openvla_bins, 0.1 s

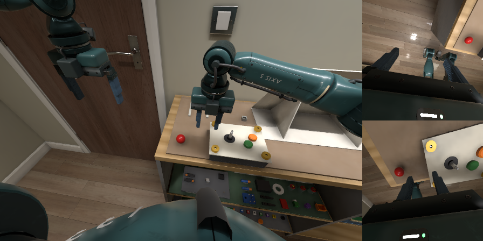R 85 12 455, 0 72 69, 99 11 -12, 46. L -226 -66 387, 0 72 69, 99 11 -12, 110. Base. Camera 438, 0 -72 -69

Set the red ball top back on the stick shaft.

112 132 136 128 128 128 107 128 128 128 128 128 128 255 128 128 128
